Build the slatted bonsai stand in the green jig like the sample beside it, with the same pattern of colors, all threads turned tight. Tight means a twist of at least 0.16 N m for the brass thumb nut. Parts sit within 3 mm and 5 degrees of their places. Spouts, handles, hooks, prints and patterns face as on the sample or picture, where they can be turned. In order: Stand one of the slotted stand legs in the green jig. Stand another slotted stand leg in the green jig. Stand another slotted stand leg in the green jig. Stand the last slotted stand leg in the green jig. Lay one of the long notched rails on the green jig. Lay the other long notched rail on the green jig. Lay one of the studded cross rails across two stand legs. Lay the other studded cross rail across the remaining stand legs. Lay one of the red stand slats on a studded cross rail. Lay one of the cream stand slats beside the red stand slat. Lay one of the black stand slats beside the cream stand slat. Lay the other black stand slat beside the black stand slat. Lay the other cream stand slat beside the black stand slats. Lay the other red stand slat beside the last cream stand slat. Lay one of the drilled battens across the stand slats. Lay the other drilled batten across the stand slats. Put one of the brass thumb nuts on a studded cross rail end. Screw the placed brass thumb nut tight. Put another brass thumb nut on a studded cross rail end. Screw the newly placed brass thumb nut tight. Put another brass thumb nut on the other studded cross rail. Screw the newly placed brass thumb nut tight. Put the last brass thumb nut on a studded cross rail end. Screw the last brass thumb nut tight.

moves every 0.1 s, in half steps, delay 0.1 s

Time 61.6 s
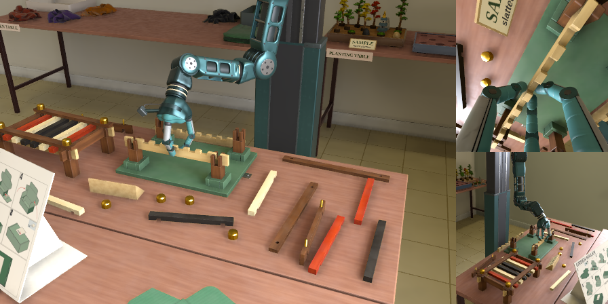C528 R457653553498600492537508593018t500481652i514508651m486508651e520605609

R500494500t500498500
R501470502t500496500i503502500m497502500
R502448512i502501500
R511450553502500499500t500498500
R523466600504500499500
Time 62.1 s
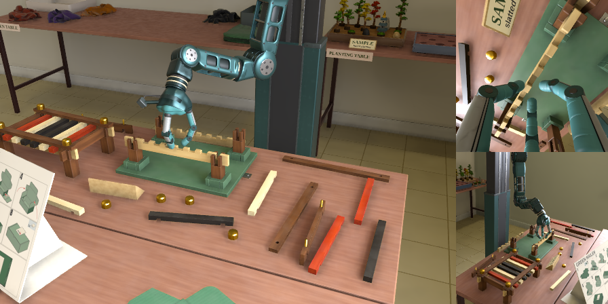C528 R458644558497600492537508593031t500476652i521512652m479512652e521606610

R529482623506500498500
R530492629506500498500
R530500629506500498500
R530506629508500497500
R529520625
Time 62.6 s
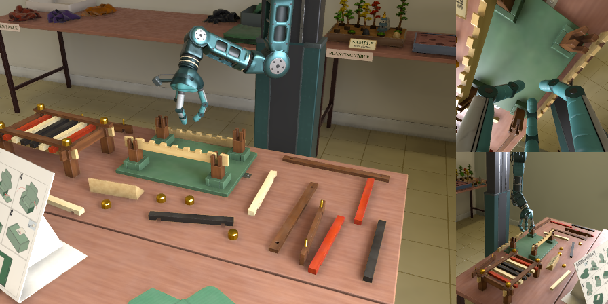C528 R465642589498600496537505593032t500476652i521512652m479512652e533607617

R527534618506500498500
R522552592506500498500
R515564563
R507562534504498499500
R504548511
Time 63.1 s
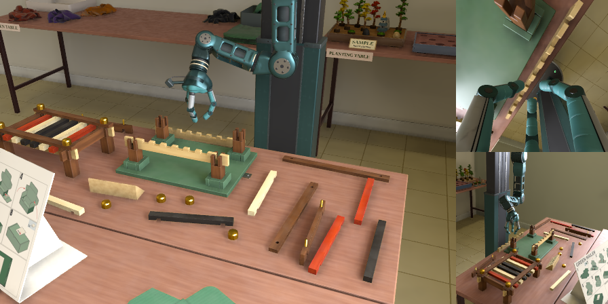C528 R470655614499600499537501593032t500476652i521512652m479512652e541607615

R503526501502500499500
R500508500
hold
hold
R500518500
R499536498
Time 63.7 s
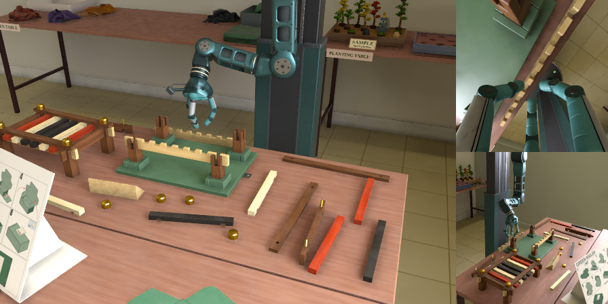C528 R470659614499600500537500593032t500476652i521512652m479512652e541607615

R499546498
R500546500
R500538500
R500524500
R500512500
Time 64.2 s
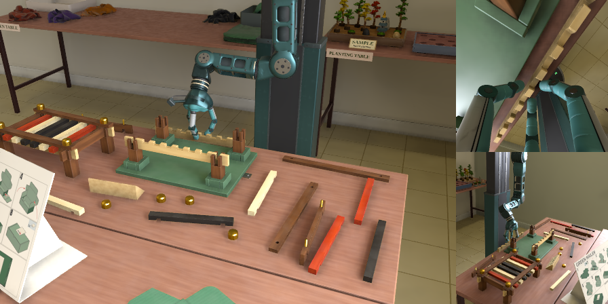C528 R470670614500600500537500593032t500476652i521512652m479512652e541607615

hold
hold
hold
Rt500506500i495497500m505497500
Rt500511500i491495500m510494500
Rt500503499i497498499m504498499
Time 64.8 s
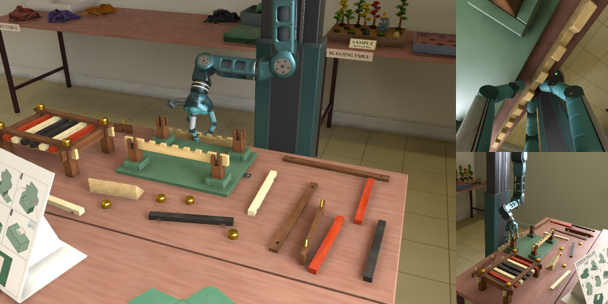C528 R470671614500600500537500593022t500481653i517510653m483510653e541607615

Rt500506497i491495496m509495496
Rt500509495i489493493m511494493
Rt500510496i488493494m512493494
Rt500510496i492496496m508495496
Ri493496497m507496496
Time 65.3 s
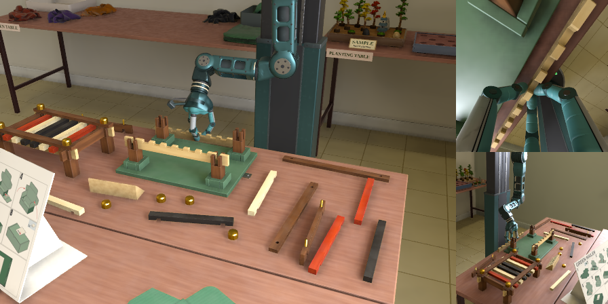C528 R470671614500600500537500593009t500483652i509505649m491505649e541607615

hold
hold
R500474500
R499444498
R500414494
R501394485
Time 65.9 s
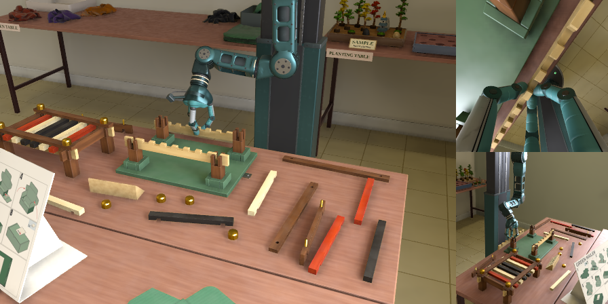C528 R470660613499600500537500593008t500482652i508505649m492505649e541607615

R503394465498500501500
R506410443494500502500
R508446428492500501500
R508482423492500501500
R507500439494500502500
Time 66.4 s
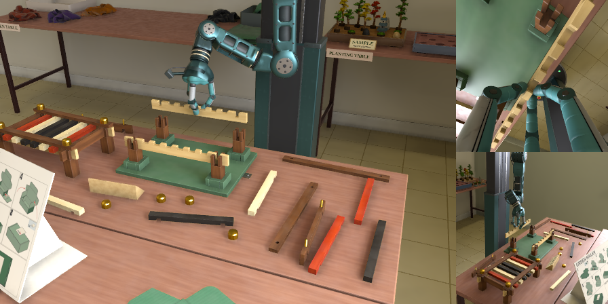C528 R472641600498600496537504593008t500482652i508505649m492505649e541607616

R504506461
R501504483
R500502494498500501500
hold
R500500500498500501500
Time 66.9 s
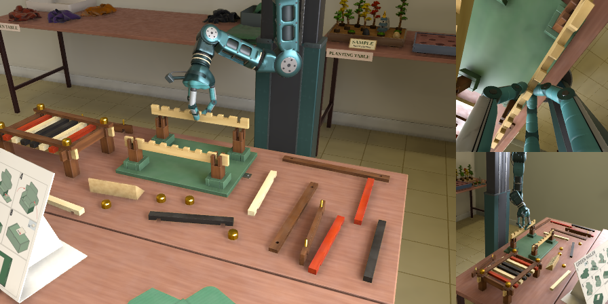C528 R472642592497600494537507593008t500482652i508505649m492505649e543606618

hold
hold
hold
R501504502
R501508504499500503500
R501510504
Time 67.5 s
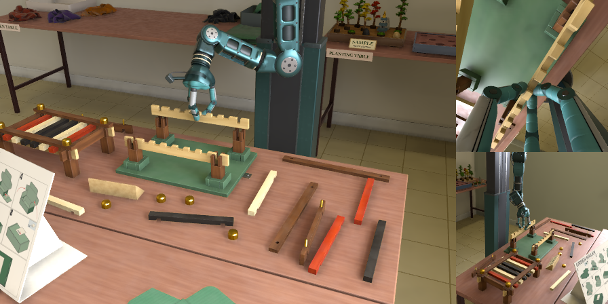C528 R472643593496600493537508593008t500482652i508505649m492505649e544606618

R503508501
R500506500498500501500
R500506500
R500508500
R500508500
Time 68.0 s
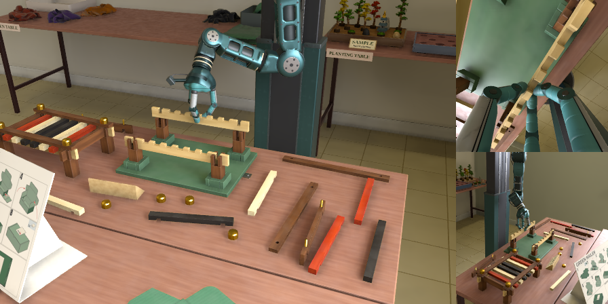C528 R473645593496600492537509593008t500482652i508505649m492505649e545606618

R500508500
R500508500
R500510500
R500510500
R500510500
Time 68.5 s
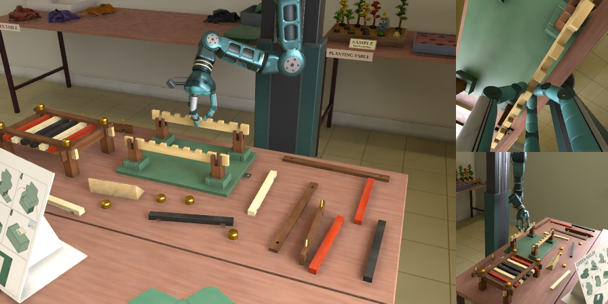C528 R473647593496600492537509593008t500482652i508505649m492505649e546606618

R500508500
R500508500
R500510500
R500510500
R501510502
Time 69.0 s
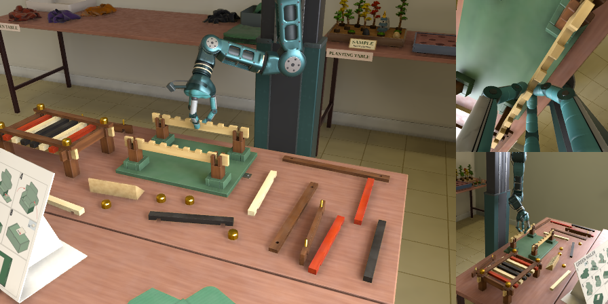C528 R472650593496600492537509593008t500482652i508505649m492505649e546606618

R501510502
R500508500
R500506500
R500504500
hold
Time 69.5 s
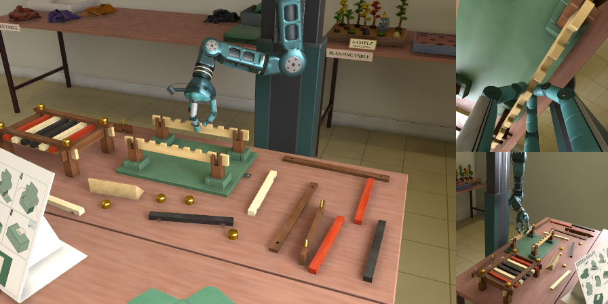C528 R472652593496600492537509593008t500482652i508505649m492505649e547606618

hold
R502502499
R504502499
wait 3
R501500497t500509496i496498497m504498498
Rt500504498i502501500m498501501
R499500498t500498500i508505503m492505503
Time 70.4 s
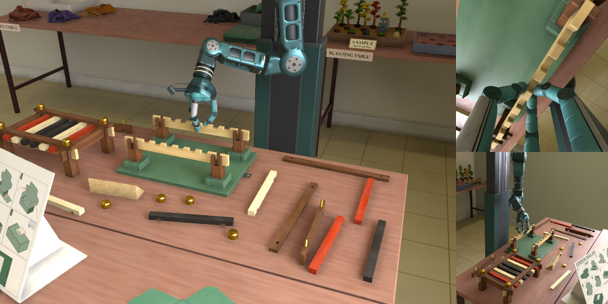C528 R473652593496600492537509593008t500482652i508505649m492505649e547606618

Rt500496501i510506504m489506504
Rt500496500i510506503m490506503
Ri506503501
R500494500
R500472500t500498500i502501500m498501500
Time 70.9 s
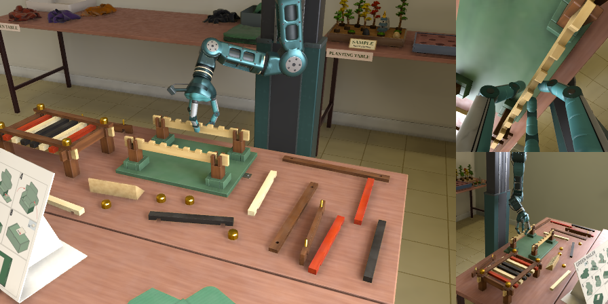C528 R473652592496600492537509593028t500478652i519511652m480511652e547606618

R498446501
R494416502500502500500
R485392507502506499500
R467388515502510499500
R449396523501516497500
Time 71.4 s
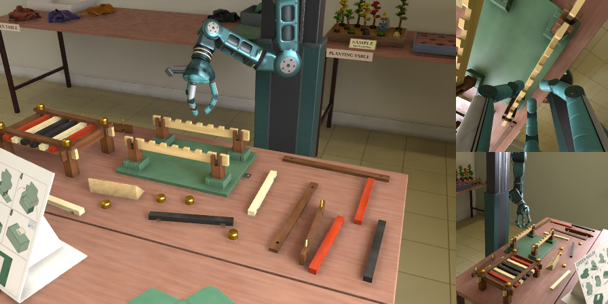C528 R471634593495600493538509592032t500476652i521512652m479512652e540607617

R425416535501522497500
R405440544501528497500
R394466550503532497500
R391486551503534497500
R389496552504534499500
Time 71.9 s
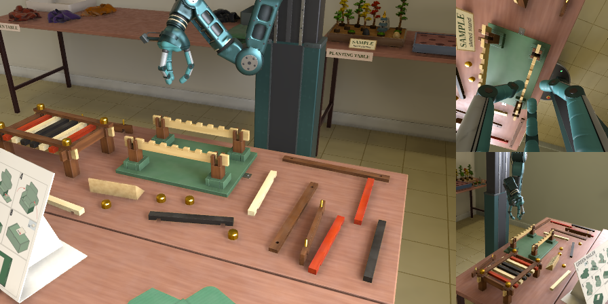C528 R447614604496600495560506579032t500476652i521512652m479512652e506602619

R387500553502534499500
R387502553502534499500
R385502553504536499500
R385502553504536499500
R387502553503534501500
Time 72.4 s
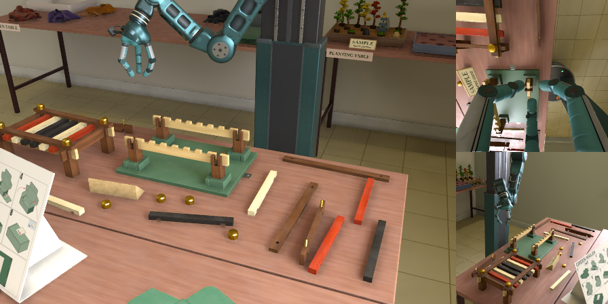C528 R416614619499600498583502555032t500476652i521512652m479512652e484591623

R389502552503534501500
R392500549503532501500
R405500544503528501500
R420502537502524499500
R440504529502518499500
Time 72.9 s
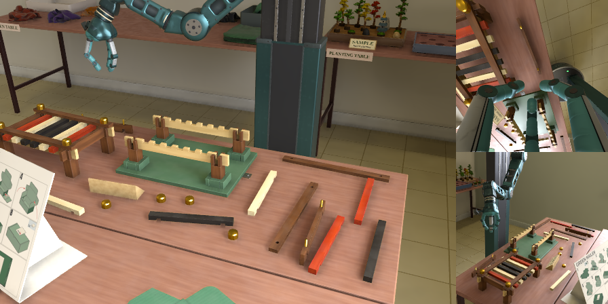C528 R390613631500600499595500531032t500476652i521512652m479512652e469577627

R460504518503512501500
R480504509501506504500
hold
R500502500
hold
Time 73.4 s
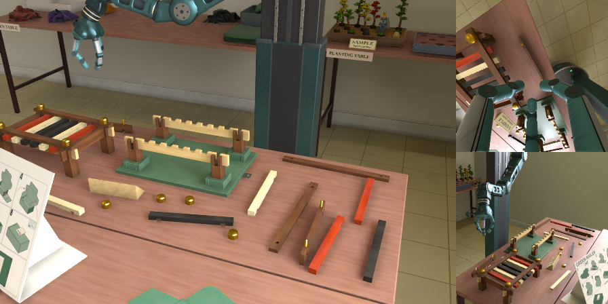C528 R381614635500600500598500521032t500476652i521512652m479512652e462567629

hold
R499506498
R499518498e499516498
R502530499e499532498
R502540499e500540500
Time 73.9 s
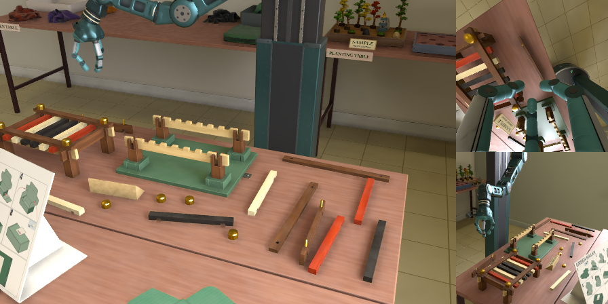C528 R380617635500600500598500522032t500476652i521512652m479512652e462568629

R500546500e500540500
R500548500e500540500
R500540500e500538500
R500536500e500536500
R500534500e500536500
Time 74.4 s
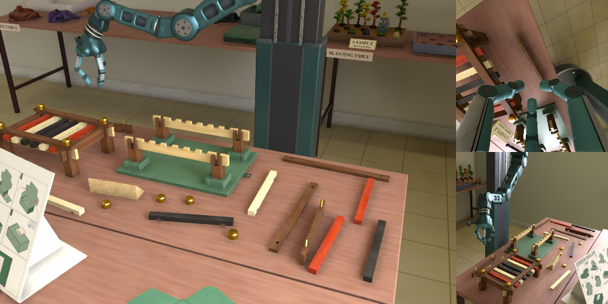C528 R380629635500600500598500522032t500476652i521512652m479512652e462579629

R500534500e498536501
R500534500e498538501
R500538500e500540500
R500540500e500540500
R500542500e500540500
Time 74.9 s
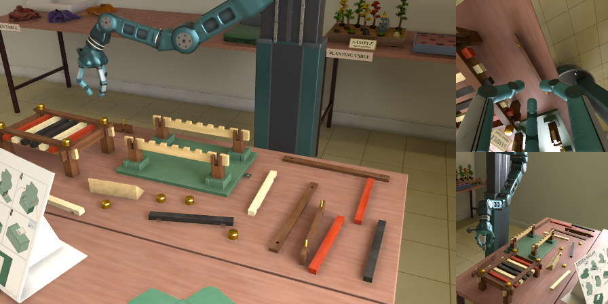C528 R380640635500600500598500522032t500476652i521512652m479512652e462592629

R500540500e500540500
R500538500e500540500
R500538500e500540500
R500536500e500540500
R502540499e500540500
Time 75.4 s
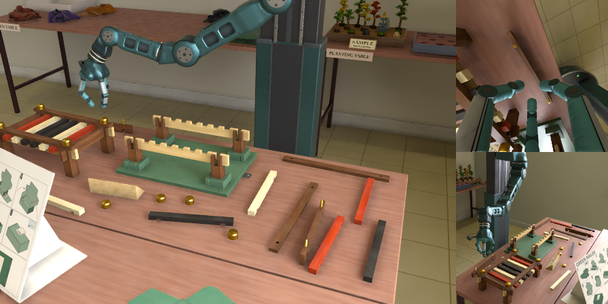C528 R380650635500600500598500522032t500476652i521512652m479512652e462601629

R500536500e500538500
R500530500e497536499
R500518500e497530499
hold
hold
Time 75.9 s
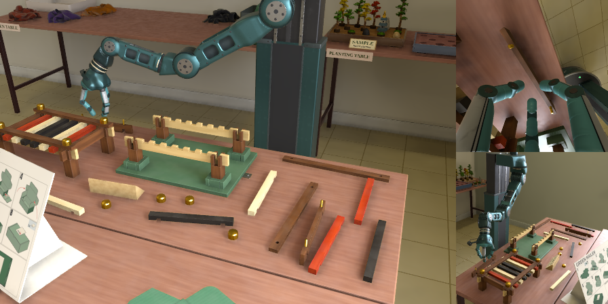C528 R380657635500600500598500522032t500476652i521512652m479512652e462611629

hold
hold
R502506499
R502522499
R502538499
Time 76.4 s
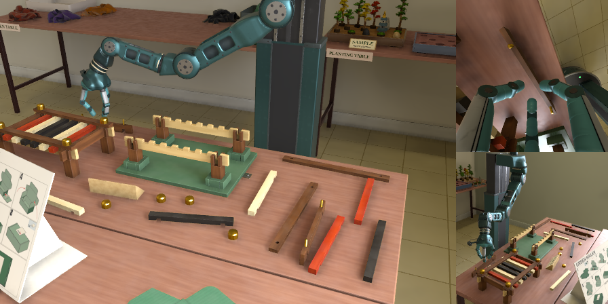C528 R381658635499600500598501522032t500476652i521512652m479512652e462611629

R502548499502502499500
R502548499
R500540500500500500500
R500528500
R500514500
